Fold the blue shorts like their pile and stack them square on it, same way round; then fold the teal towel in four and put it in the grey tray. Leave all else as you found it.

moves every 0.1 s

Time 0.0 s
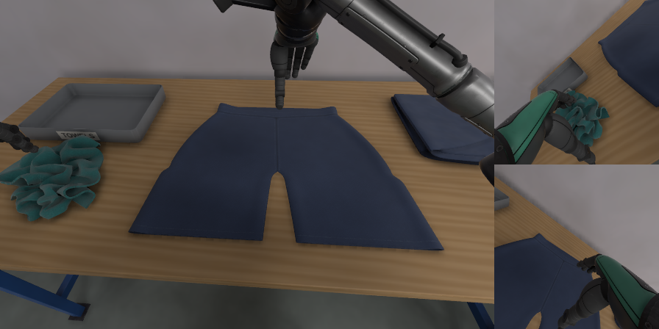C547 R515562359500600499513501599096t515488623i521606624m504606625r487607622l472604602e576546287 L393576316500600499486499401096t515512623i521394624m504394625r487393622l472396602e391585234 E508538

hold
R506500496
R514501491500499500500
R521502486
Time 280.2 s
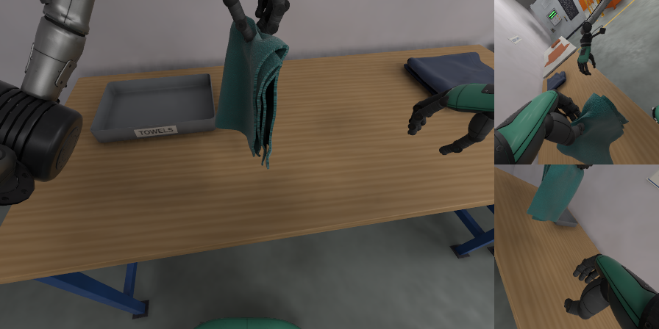C551 R587580330493599513435486575046t515516624i521577625m504577625r488577621l473579610e628523227 L504539344505600501401505488011t516463623i521437625m504437625r487441622l473440609e435549300 E500545

L497500501500497500500 B499512483
L496499500500497500500 B499512482
L496499501500496500500 B499513481
L497499501500496500500 B499514480
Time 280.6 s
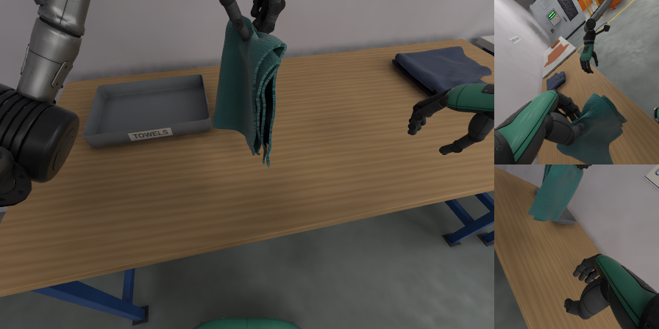C551 R587580330493599513435486575046t515516624i521577625m504577625r488577621l473579610e628523226 L503539345505600501401505484011t516463623i521437625m504437625r487441622l473440609e434549300 E500545

L496499501500496500500 B500514480
L495499501500496499500 B499515479
L496500502500495499500 B499516478
L496499501500495500500 B499516477
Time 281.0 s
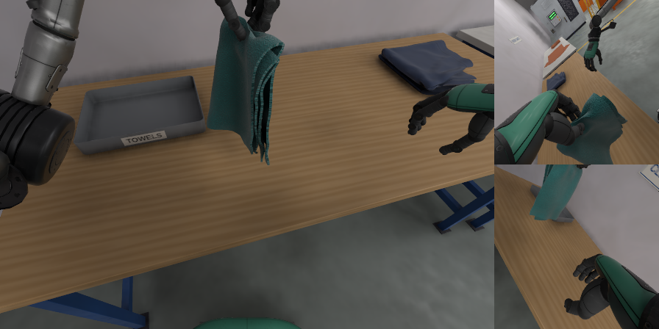C551 R587580330493599513435486575046t515516624i521577625m504577625r488577621l473579610e627523226 L501539345506600501403506477011t516463623i521437625m504437625r487441622l473440609e432550299 E500545

L495499500500496500500 B499516477
L496500501500496500500 B499516476
L496500501500495500500 B500516476
L495499501500495500500 B499517476
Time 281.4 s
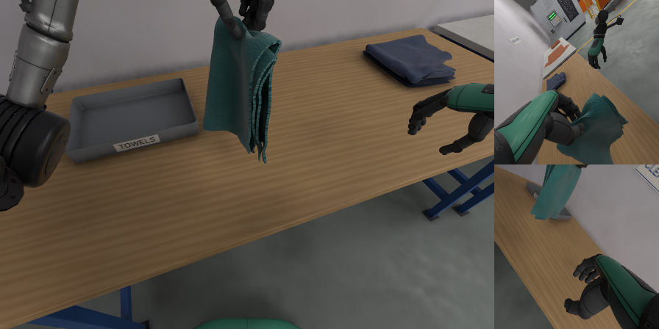C551 R587580330493599513435486575046t515516624i521577625m504577625r488577621l473579610e628523227 L499539346506600501405506470011t516463623i521437625m504437625r487441622l473440609e431551299 E500545

L495499501500495500500 B499517475
L495499500501495500500 B499517475
L495499500501495500500 B499517475
L495499501500495500500 B499518475
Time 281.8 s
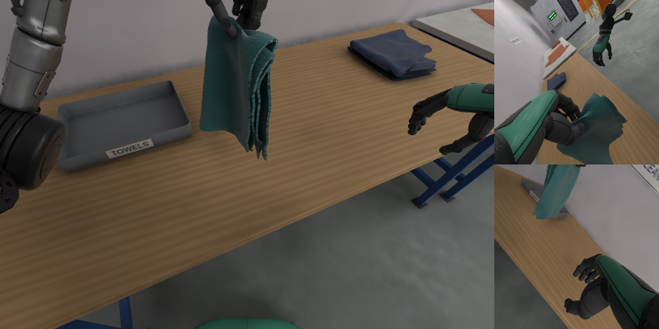C551 R587580330493599513435486575046t515516624i521577625m504577625r488577621l473579610e628523227 L497539346505600502407506463010t516463623i521437625m504437625r487441622l473440609e429551298 E500545

L495499501500495500500 B499518475
L495500500500495500500 B499517475
L496500500500495500500 B499516476
L497499500500496500500 B499517476
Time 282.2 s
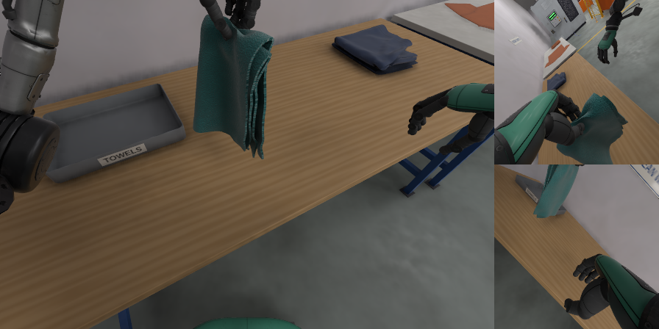C551 R587580330493599513435486575046t515516624i521577625m504577625r488577621l473579610e629523227 L495539346505600503410506456011t516463623i521437625m504437625r487441622l473440609e428552298 E500545

L496499500500496500500 B499517476
L494499500500495500500 B499516476
L495500500500495500500 B499515477
L497500500500496500500 B500515478
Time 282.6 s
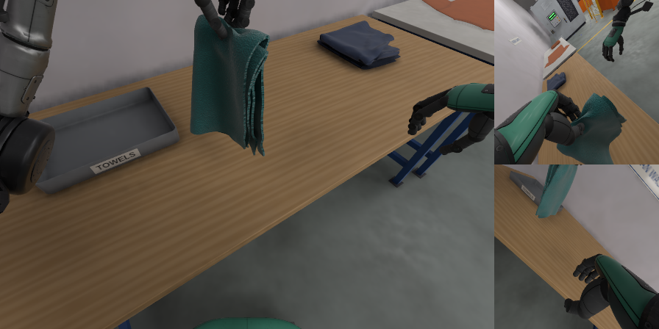C551 R587580330493599513435486575046t515516624i521577625m504577625r488577621l473579610e629523227 L493539347505600503414506450010t516463623i521437625m504437625r487441622l473440609e426552297 E500545

L497499499500496500500 B500515479
L496499500500496500500 B499515480
L495499500500496500500 B499514480
L496499499500496500500 B499513481
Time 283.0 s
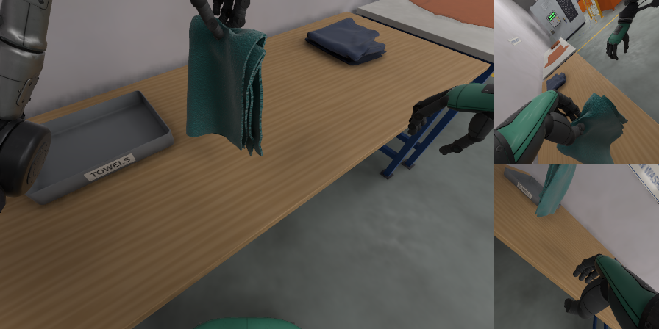C551 R587580330493599513435486575046t515516624i521577625m504577625r488577621l473579610e629523227 L492539347505600503417506445010t516463623i521437625m504437625r487441622l473440609e425553296 E500545

L498499499500497500500 B499512482
L498500500500497500500 B499512483
L497500500500497500500 B500511484
L497500500500497500500 B500510485
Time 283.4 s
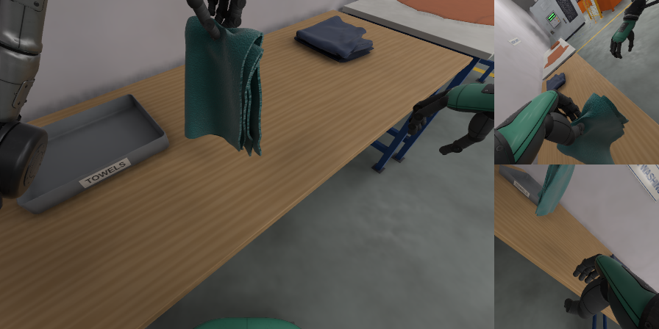C551 R587580330493599513435486575046t515516624i521577625m504577625r488577621l473579610e628523227 L490539347505600503419506441010t516463623i521437625m504437625r487441622l473440609e423553296 E500545

L497499500500497500500 B499509486
L498499499500497500500 B499509488
B499508489
L498499499500498500500 B500507490
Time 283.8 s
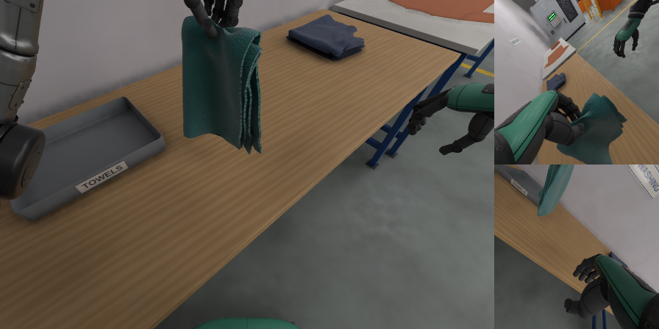C551 R587580330493599513435486575046t515516624i521577625m504577625r488577621l473579610e628523227 L489539346505600503422506438010t516463623i521437625m504437625r487441622l473440609e423553296 E500545

L498500500 B500506491
L499500500500499500500 B500505493
L499500500500499500500 B499504494
B500503496
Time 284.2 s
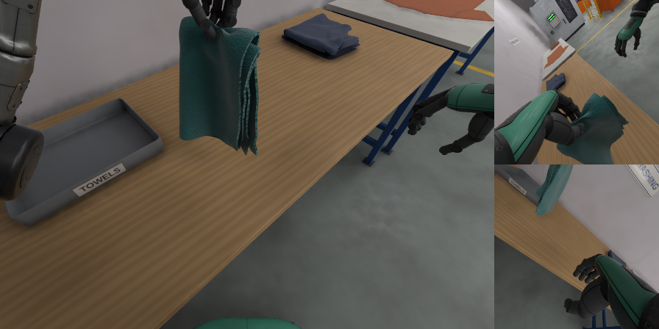C551 R587580330493599513435486575046t515516624i521577625m504577625r488577621l473579610e628523227 L489539346505600503423506437010t516463623i521437625m504437625r487441622l473440609e422554295 E500545

L500499499500499500500 B500502497
hold
hold
hold
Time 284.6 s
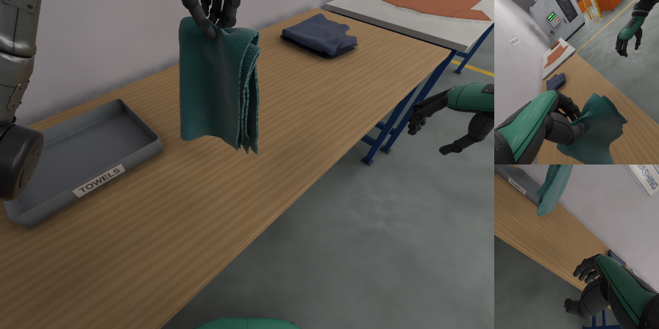C551 R587580330493599513435486575046t515516624i521577625m504577625r488577621l473579610e628523227 L489539346505600503424506436010t516463623i521437625m504437625r487441622l473440609e422554295 E500545

hold
hold
hold
hold
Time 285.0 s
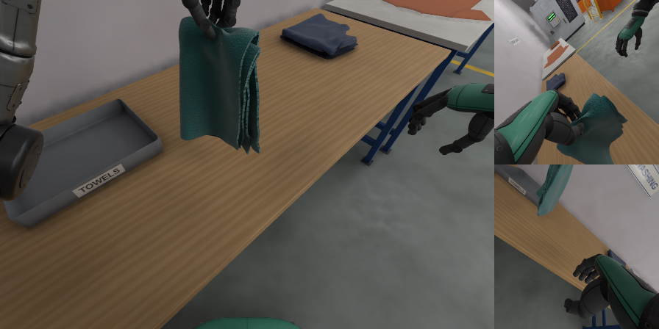C551 R587580330493599513435486575046t515516624i521577625m504577625r488577621l473579610e628523227 L489539346505600503424506436010t516463623i521437625m504437625r487441622l473440609e422554296 E500545

hold
hold
hold
E510498
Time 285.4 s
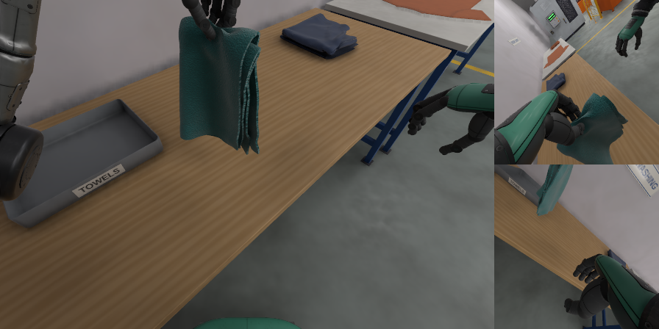C551 R587580330493599513435486575046t515516624i521577625m504577625r488577621l473579610e628523227 L489539346505600503424506436010t516463623i521437625m504437625r487441622l473440609e422554295 E500545

E535491
E568483
E597476
E610472
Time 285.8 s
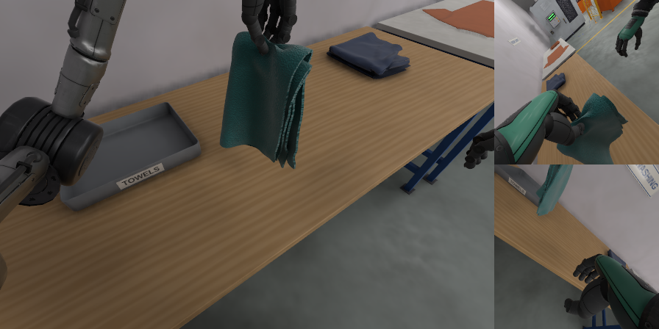C548 R608581308497599514454486587046t515516624i521577625m504577625r488577621l473579610e624524198 L515540345505600502411506455010t516463623i521437625m504437625r487441622l473440609e439555311 E513542

E604474
E578480
hold
hold
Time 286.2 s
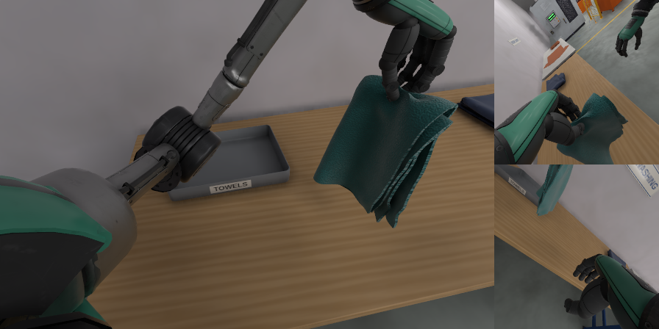C542 R628584265502599514487486598046t515516624i521577625m504577625r488577621l473579610e606526156 L554543332506600500401506488010t516463623i521437625m504437625r487441622l473440609e471557326 E534537

hold
hold
hold
hold
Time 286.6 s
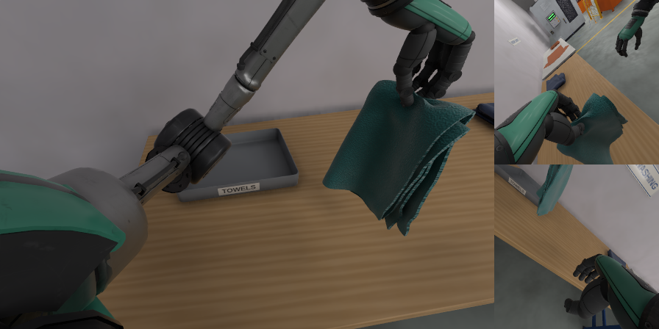C541 R629584259502599514491486599046t515516624i521577625m504577625r488577621l473579610e603527152 L558543330506600500400506492010t516463623i521437625m504437625r487441622l473440609e475557327 E536536

hold
hold
hold
L492499504
L485499509500501499500
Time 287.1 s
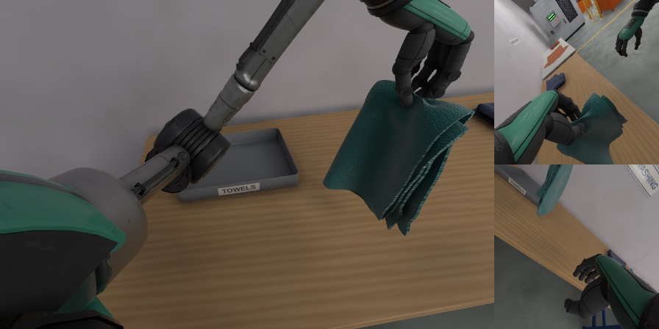C541 R629584259502599514491486599046t515516624i521577625m504577625r488577621l473579610e602527152 L557543330506600500400506492010t516463623i521437625m504437625r487441622l473440609e474557328 E536536

L479499513500501498500
L477499515500501498500
L475499516
L473498517500501499500
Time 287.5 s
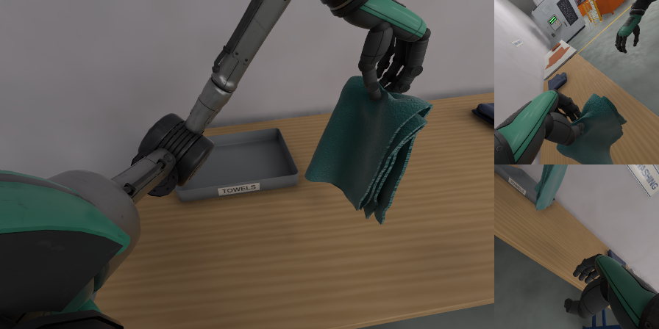C541 R629584259502599514491486599046t515516624i521577625m504577625r488577621l473579610e603527152 L549543336508600500401508494010t516462623i521437625m504437625r487441622l473440609e466560329 E536536

L471498518
L470499519500501499500e468497504
L468499520500501498500e466496503
L467498521
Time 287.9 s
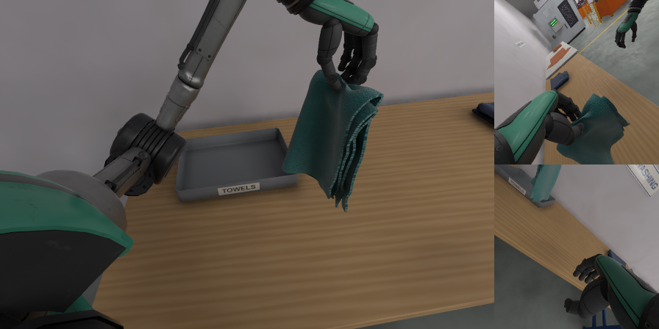C541 R629584259502599514491486599046t515516624i521577625m504577625r488577621l473579610e602527152 L535542345510599500401510495010t516462623i521437625m504437625r487441622l473440609e454559330 E536536

L467498520500501499500
L468499520500501499500
L468499520
L467499520500500499500
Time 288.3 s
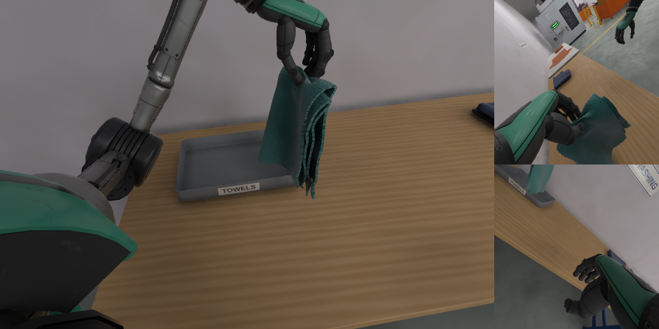C541 R629584259502599514491486599046t515516624i521577625m504577625r488577621l473579610e602527152 L523542353512599500401512496010t517462623i521437625m504437625r487441622l473440609e444560329 E536536

L468499520500501499500
L469499519500501499500
L468500519501501499500e475493496
L467500519501501499500e473490495
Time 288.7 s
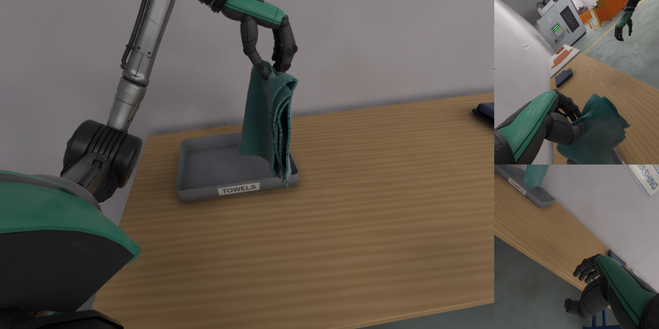C541 R629584259502599514491486599046t515516624i521577625m504577625r488577621l473579610e603527152 L509542361514599500401514498010t517462623i521437625m504437625r487441622l473440609e435558327 E536536

L465500521500501500500e481492496
L464500522500501500500e487494497
L463502523500501500500i500513496e482490496
L461502523500501500500e479486495
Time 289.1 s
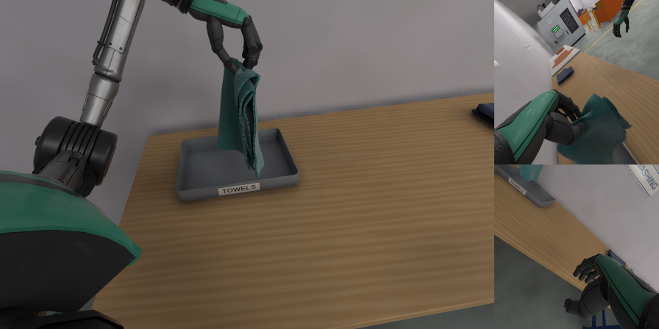C541 R629584259502599514491486599046t515516624i521577625m504577625r488577621l473579610e603527152 L492543372515599500401515500010t517462623i521437625m504437625r487441622l473440609e427555325 E536536

L460502523500501499500e484488496
L461502522500502499500l500501500
L463503521r500502500
L465504520500501500500e492487498
